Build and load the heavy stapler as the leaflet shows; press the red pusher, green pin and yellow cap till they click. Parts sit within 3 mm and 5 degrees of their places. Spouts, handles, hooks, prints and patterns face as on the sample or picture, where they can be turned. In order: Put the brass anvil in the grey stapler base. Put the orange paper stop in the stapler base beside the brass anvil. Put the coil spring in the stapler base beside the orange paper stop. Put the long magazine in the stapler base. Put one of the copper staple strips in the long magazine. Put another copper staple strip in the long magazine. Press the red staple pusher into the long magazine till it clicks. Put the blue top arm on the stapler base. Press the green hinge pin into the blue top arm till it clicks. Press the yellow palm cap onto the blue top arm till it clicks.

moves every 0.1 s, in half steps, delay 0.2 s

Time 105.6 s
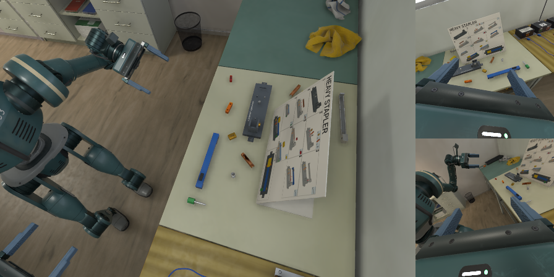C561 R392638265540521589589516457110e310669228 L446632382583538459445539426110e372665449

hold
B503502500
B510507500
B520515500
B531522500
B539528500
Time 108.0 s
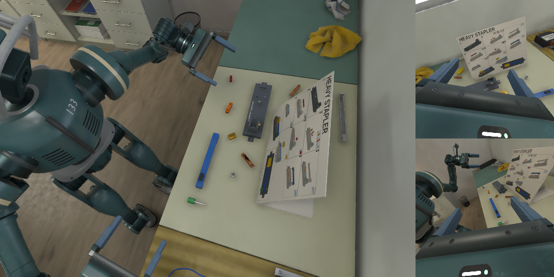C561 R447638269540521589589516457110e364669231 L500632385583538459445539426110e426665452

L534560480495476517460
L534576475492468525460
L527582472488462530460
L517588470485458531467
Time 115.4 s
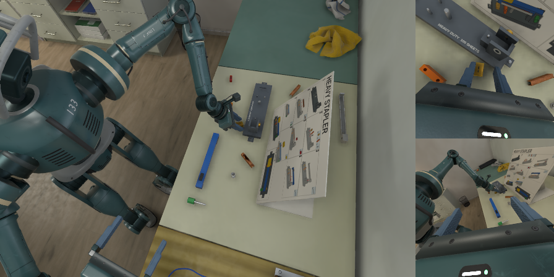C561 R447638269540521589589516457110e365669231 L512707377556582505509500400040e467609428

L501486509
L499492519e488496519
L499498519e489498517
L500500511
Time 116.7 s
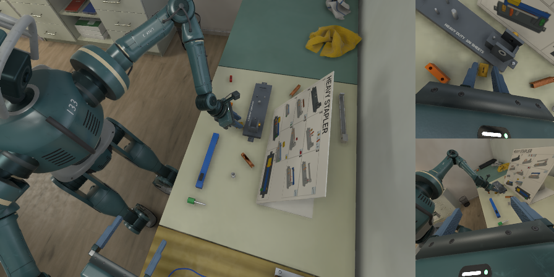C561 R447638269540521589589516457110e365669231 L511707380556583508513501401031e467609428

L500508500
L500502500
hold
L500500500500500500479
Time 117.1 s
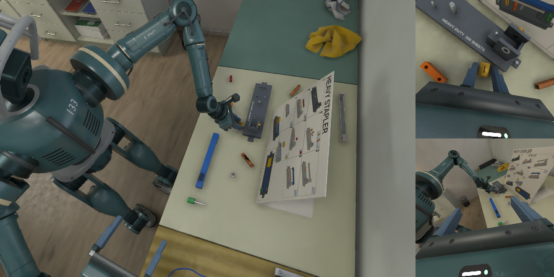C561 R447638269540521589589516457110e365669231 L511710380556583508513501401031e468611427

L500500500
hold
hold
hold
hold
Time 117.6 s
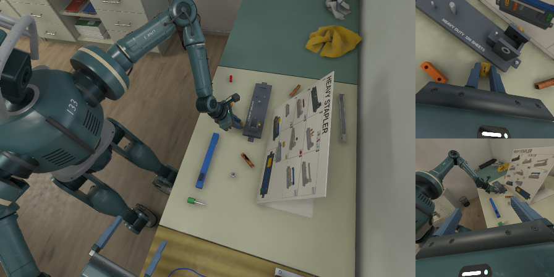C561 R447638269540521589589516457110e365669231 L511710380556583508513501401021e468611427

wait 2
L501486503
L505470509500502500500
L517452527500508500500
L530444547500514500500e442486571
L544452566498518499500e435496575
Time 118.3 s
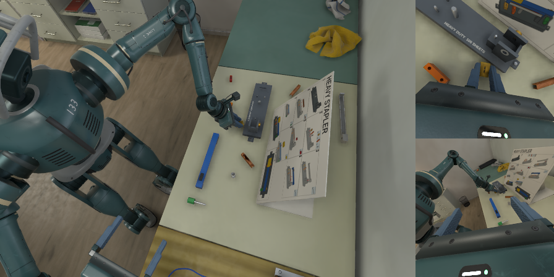C561 R447638268540521589589516457110e365669231 L512707381556583508513501401021e466610429

L552466573500522500500e444494557
L557480582500526500500e459476531
L559488587501526498500e480454501
L553496580501522498500
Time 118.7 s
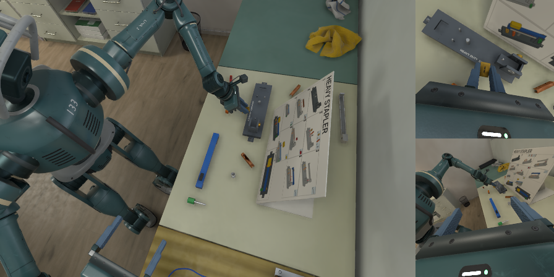C561 R447637269540521589589516457110e365669231 L520698393556583500500500400021e455608443

L542500565501518498500
L535506558500516500500e529456445
L534508555501514498500e562440387
L536512549501514498500e578460363
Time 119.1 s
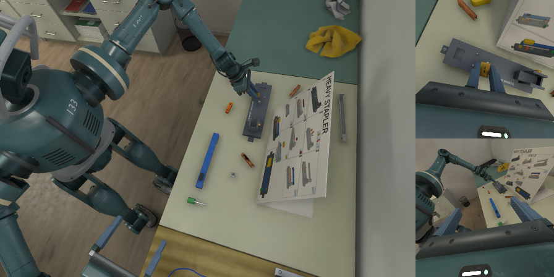C561 R447638269540521589589516457110e365669231 L531697409556583491484500401021e453600441

L536516543501514498500e563504400
L526524537499512502500
L518526529498508499500
L511522515
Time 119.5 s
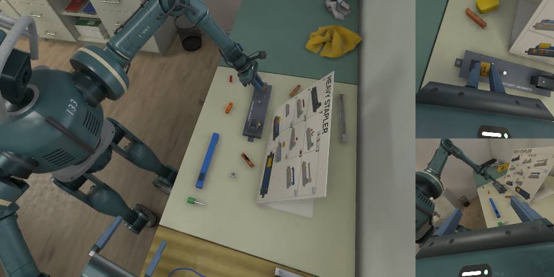C561 R447638268540521589589516457110e365669231 L538700420555583486474501403021e466593418

L504514506
hold
hold
hold
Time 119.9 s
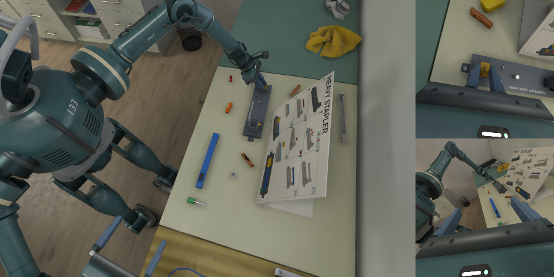C561 R447638269540521589589516457110e365669231 L541704424554582483470500404021e469599418

L499502502503500497500
L498504504507500494500
L498504504507498494500
L499504502505498493500
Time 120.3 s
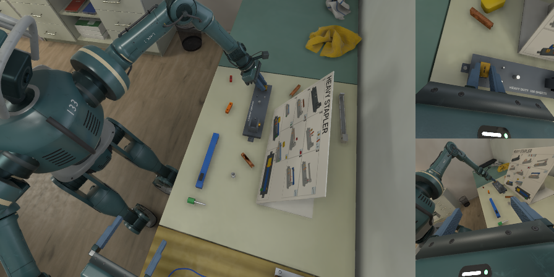C561 R447638268540521589589516457110e365669231 L541704424556582485471502404021e468599419

L500506500
L500508500
L500506500
L496504498
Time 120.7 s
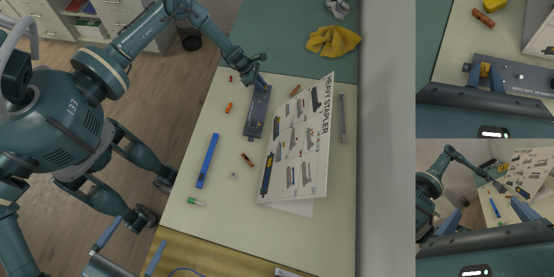C561 R447638269540521589589516457110e365669231 L541706425558580487471506404021e465601427

L494502498
L493502497
L494500498
L494500498
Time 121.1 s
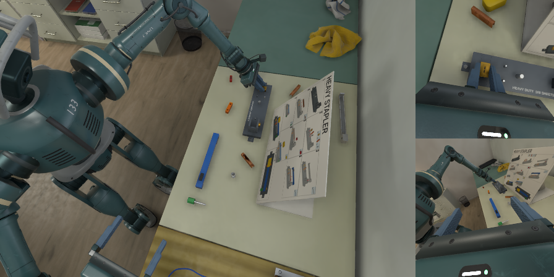C561 R447638269540521589589516457110e365669231 L541706424558580487471506404021e464602429

L496502500497500503500
L497502501495500507500e536484433
L500504500494500508500e539490425
L502506501496500509500
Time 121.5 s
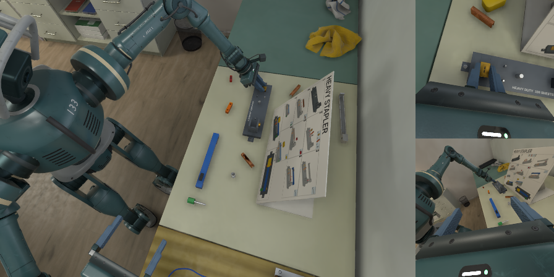C561 R447638269540521589589516457110e365669231 L541706424559580486471505404021e464602429

hold
L502502501499500502500
hold
hold
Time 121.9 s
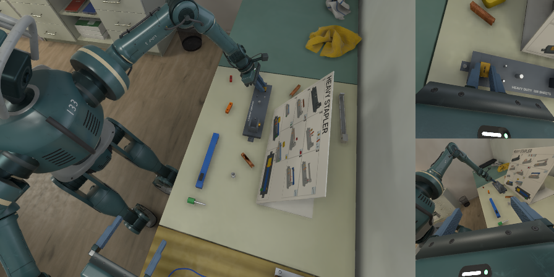C561 R447638269540521589589516457110e365669231 L541707424554582484471501404021e470601417

L500502500500500500510
L502502501500500500509
hold
hold
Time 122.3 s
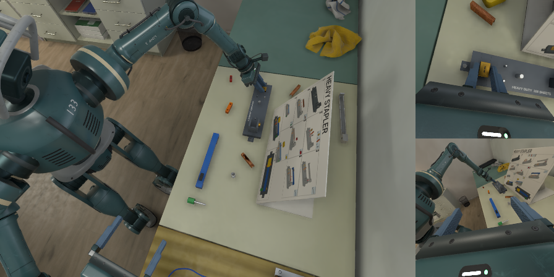C561 R447638269540521589589516457110e365669231 L541707424554583484471500404030e470601417

hold
hold
L498486499
L496472498500496500503e490476502
L490462494500480500500e476460516
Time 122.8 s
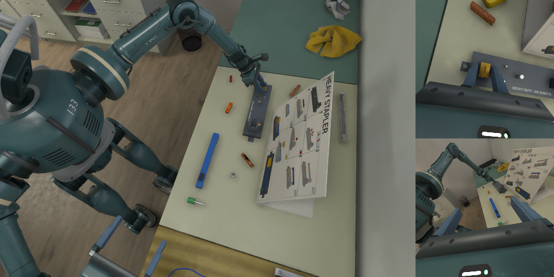C561 R447638269540521589589516457110e365669231 L541707424554582484471500404030e470601417

L477466493500466500500e454462554
L468478489499462502500e427498615
L469490485498468504500e423534628
L478490485500472500500
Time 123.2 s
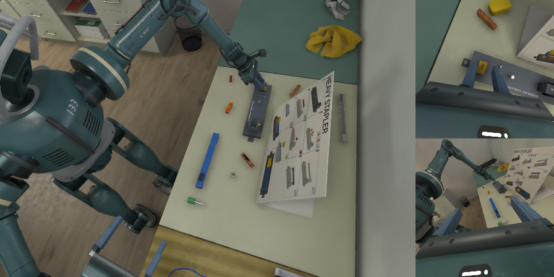C561 R447638268540521589589516457110e365669231 L538700423556583493487500401033e465594422

L477490486502472501500
L466490482500460500500
L453494476500450500500
L444496473500444500500e501524509
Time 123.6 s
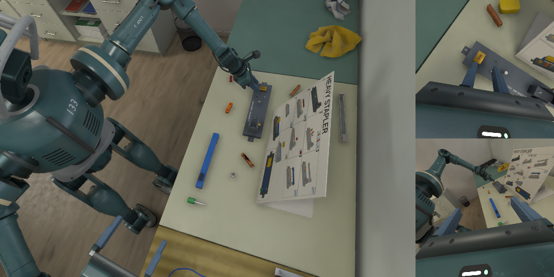C561 R447638268540521589589516457110e365669231 L532698420556583505508500400033e453601442

L442498472499442502500e511524500
L440500473499440502500e518528494
L440504473499440502500e526524485
L440508473499442502500e535506469
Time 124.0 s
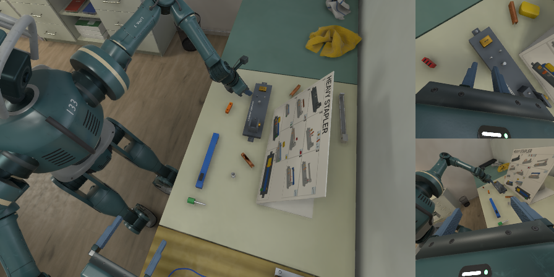C561 R447638268540521589589516457110e365669231 L521697414549583526547500412033e452606444

L441510471499444502500
L443516470500446500500e547482439
L451522473500452500500e542484440
L465524481500466500500
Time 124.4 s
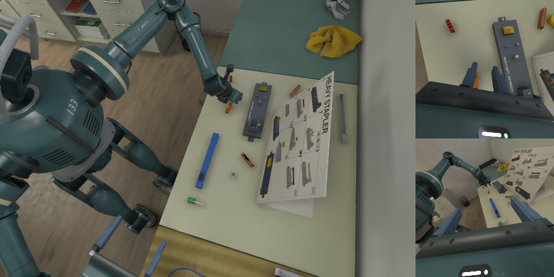C561 R447638269540521589589516457110e365669231 L508699408534583544579500438033e459608438

L480522490499480502500
L491514496
hold
hold
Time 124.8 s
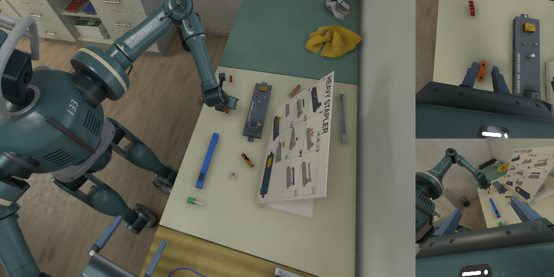C561 R447638269540521589589516457110e365669231 L501703405524583550590500457033e466606428

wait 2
L500508500
L500516500
L500524500
L500528500500498500500
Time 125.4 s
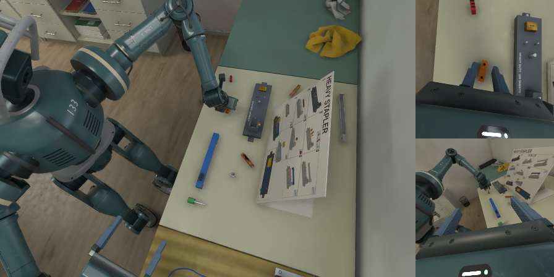C561 R447638269540521589589516457110e365669231 L501704405524583550590500457033e466607428

L500524500
L500518500
hold
L500504500
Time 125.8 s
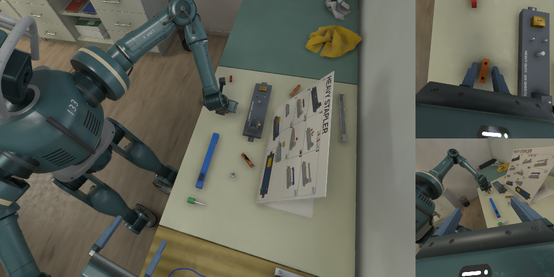C561 R447638269540521589589516457110e365669231 L501709405523583551590501457033e468609425

hold
L500500500500500500474
hold
hold
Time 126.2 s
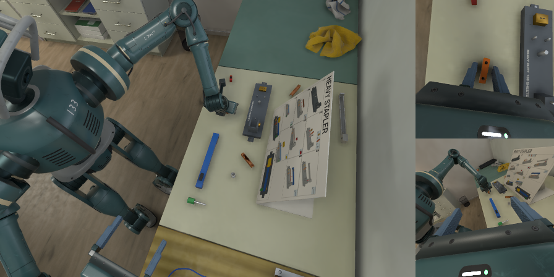C561 R447638269540521589589516457110e365669231 L501710405523583550590500457033e469609424

hold
hold
hold
hold
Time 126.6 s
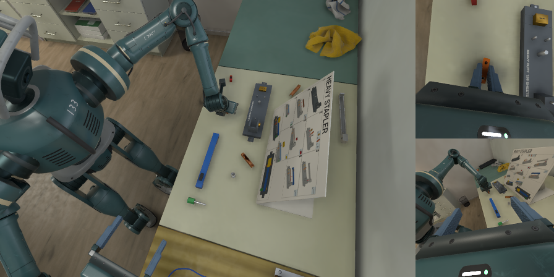C561 R447638269540521589589516457110e365669231 L501710405523583550590500457013e469609424

hold
L502488501500504500500
L506474502500510500500
L517464505500522500500
L532462507500536500500
L544466509501548498500
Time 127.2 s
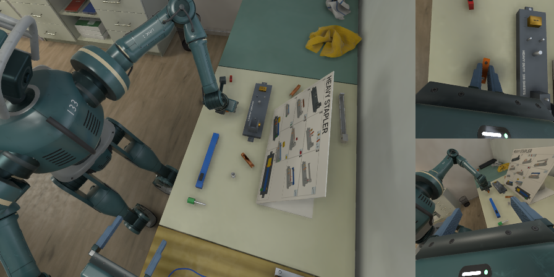C561 R447638269540521589589516457110e365669231 L502707405526583549588500453013e467608426

L549474512501556498500
L551482512501556498500
L555486514500556500500
L553490513500556500500e471498529
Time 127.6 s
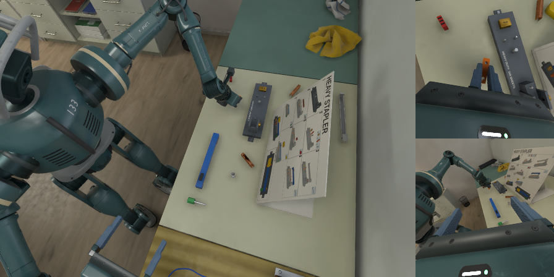C561 R447638269540521589589516457110e365669231 L511700407542583537566500425013e460607436

L554492511501558498500e478486517
L554496511501558498500
L551500512502556501500
L549504512502556501500
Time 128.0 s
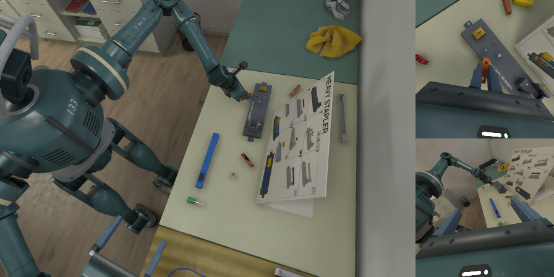C561 R447638269540521589589516457110e365669231 L522699410553583517531500405013e454606443

L547504511500556500500e517468470
L539506510498546499500e527464455
L530506506500536500500e538458434
L524508505501528498500e559454388
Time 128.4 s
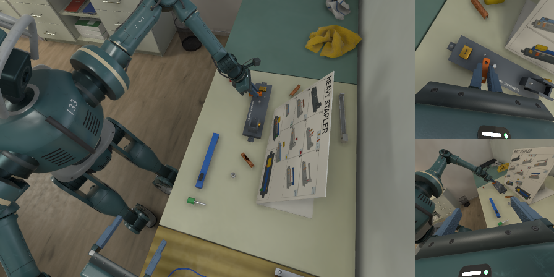C561 R447638269540521589589516457110e365669231 L533700412555584496492500400013e454602441

L521506502501524498500e559466384
L516508498500518500500e541494422
L507510499497510501500e519508469
hold
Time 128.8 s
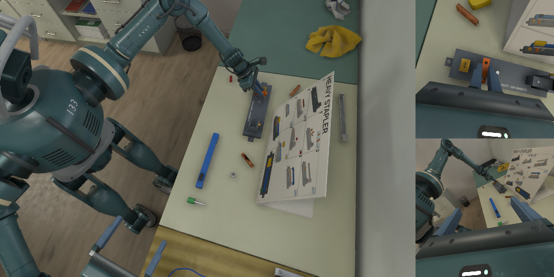C561 R447638268540521589589516457110e365669231 L537701413554583486474501403013e465593421

hold
hold
hold
L500504500502498501500
L501508498
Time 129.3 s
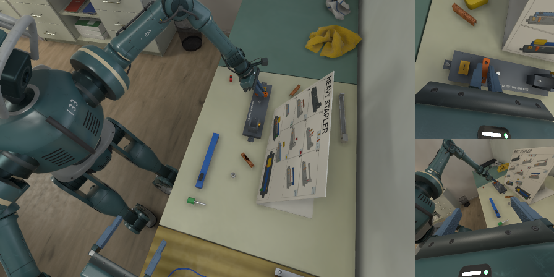C561 R447638268540521589589516457110e365669231 L538702413553583483470500405013e467594417

L501510498501498503500
L500512500
L500510500500500500500
L499512502
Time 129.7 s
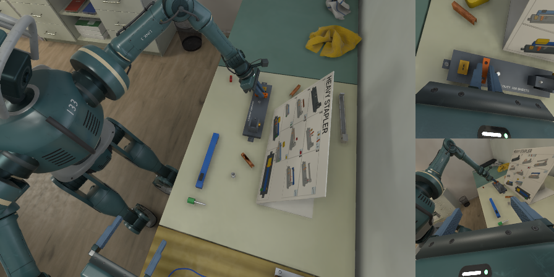C561 R447638269540521589589516457110e365669231 L538704413552584485471500404013e468595416

L500512500
L500512500
hold
hold
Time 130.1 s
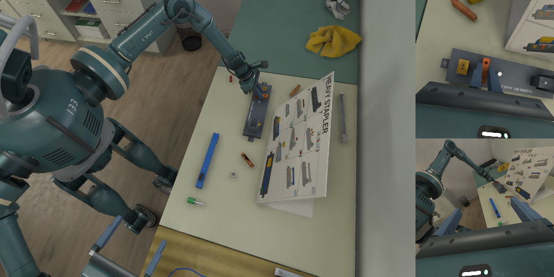C561 R447638269540521589589516457110e365669231 L538706413552584484471500404013e468597418

L500502500
hold
L500502500500500500510
L500502500500500500509
hold
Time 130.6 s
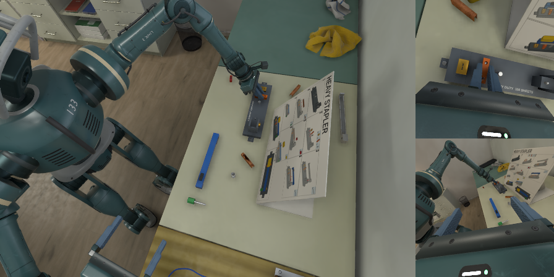C561 R447638269540521589589516457110e365669231 L538707413552584485471500404013e468598418

hold
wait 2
L500486500
L499470497500500500513
L493452480500504500500
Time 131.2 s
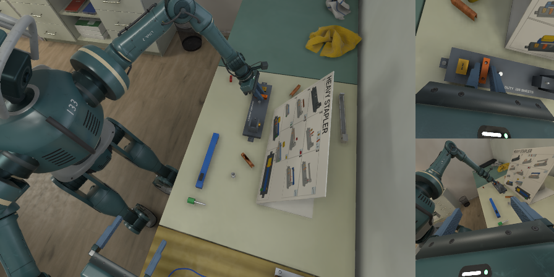C561 R447638269540521589589516457110e365669231 L538707413552584485471500404022e468598419

L484444459500510500500e481448477
L474446431500516500500e472450499
L465458412500518500500e471462514
L461472400498520499500e472478525
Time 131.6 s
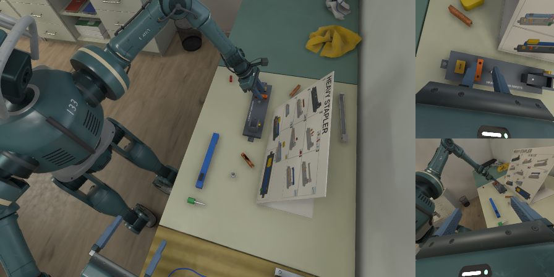C561 R447638269540521589589516457110e365669231 L537700410552584483470500405035e466590414

L458482396498522499500e478498537
L459486394500522500500e485516546
L459490394500522500500e495524539
L458496396498520499500e505526519
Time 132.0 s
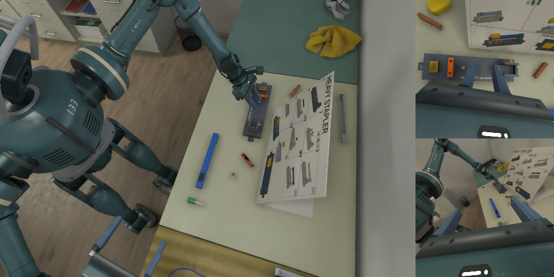C561 R447638268540521589589516457110e365669231 L530692392550583476457500410035e460585420

L459498394499520497500e514524502
L457500394498520499500e521522487
L459502394498520499500e527520477
L457506394498522499500e530518463
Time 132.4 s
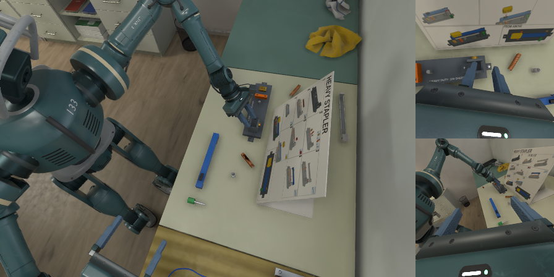C561 R447638269540521589589516457110e365669231 L520690367546583468442500418035e461590425

L458510396498522499500e533522457
L458518396498520499500e535524447
L459522399498520499500
L462528409498518499500
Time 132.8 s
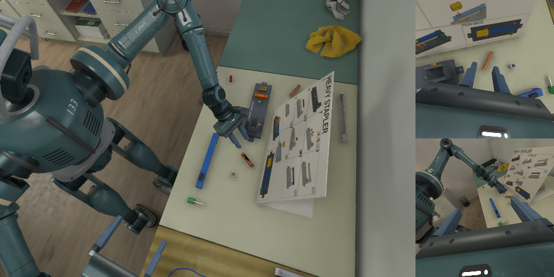C561 R447638269540521589589516457110e365669231 L511691345541582461431500428035e467594418

L470534425498516499500
L481534451
L491530475500504500500
L497516492
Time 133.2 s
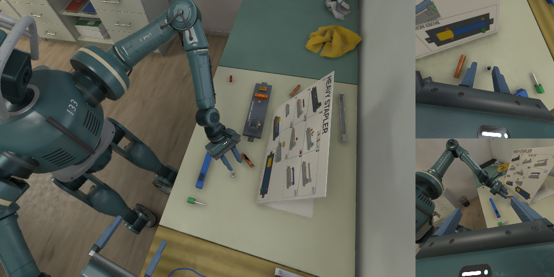C561 R447638268540521589589516457110e365669231 L503696328537582456423500436035e474601406

hold
hold
hold
L501510498
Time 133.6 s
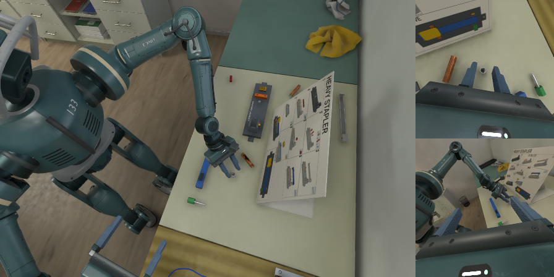C561 R447638269540521589589516457110e365669231 L501701323535582455421500439035e475605403

L501520498502500501500e505508487
L502532501e507508479
L500534500e506500466
L500530500e504496463
L500522500e502494468
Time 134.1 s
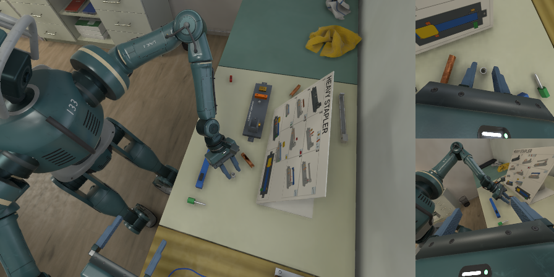C561 R447638269540521589589516457110e365669231 L502703323535582455421500439035e476606401

L499512502
hold
hold
L500500500500502500474
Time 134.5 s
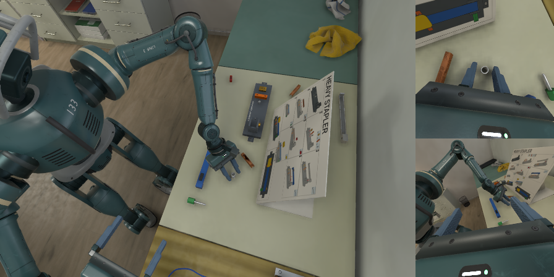C561 R447638269540521589589516457110e365669231 L502709323535582455421500439035e477606395

hold
hold
hold
hold
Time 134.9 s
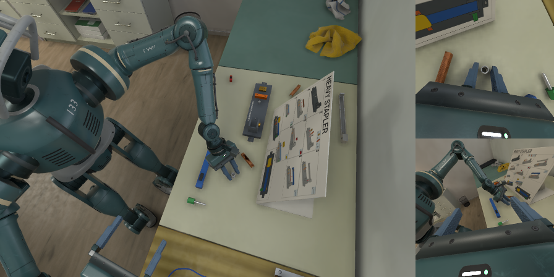C561 R447638269540521589589516457110e365669231 L502709323535582455420500440023e477606395

hold
hold
L500500500500500500504
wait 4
L502484501
L503468503500498500500e492480518
L509448521500494500500e485472541
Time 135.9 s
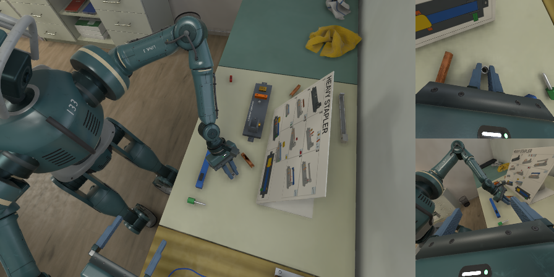C561 R447638269540521589589516457110e365669231 L502709323535582455420500440015e477606395

L517436544500490500500e477466560
L528432568500484500500e468458571
L534442585500476500500e464460572
L539458598500472500500e461468568
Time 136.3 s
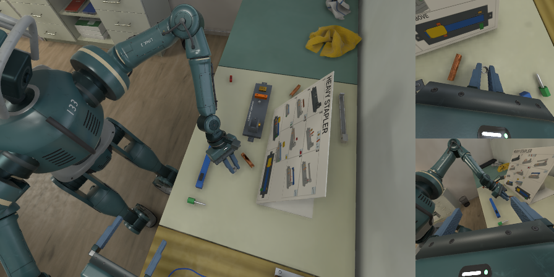C561 R447638268540521589589516457110e365669231 L504700327536582456423501437015e474600403

L542470604500470500500e463478565
L546480610500468500500e464486561
L546486610500468500500e466492555
L545492612500466500500e469498550
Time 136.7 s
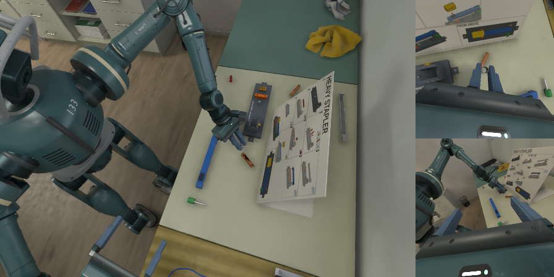C561 R447638268540521589589516457110e365669231 L512690347544582463436500423015e466593418

L543496611500468500500e470498542
L545504612502468501500e476506538
L545508612503468499500e480510533
L543516611501468498500e486514529
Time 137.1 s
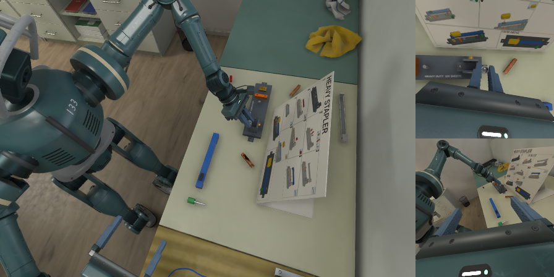C561 R447638269540521589589516457110e365669231 L521688370551582474455499411015e459592429

L541522606500468500500
L538532598500472500500
L531540582500478500500e503538519
L519540553500486500500e505536513
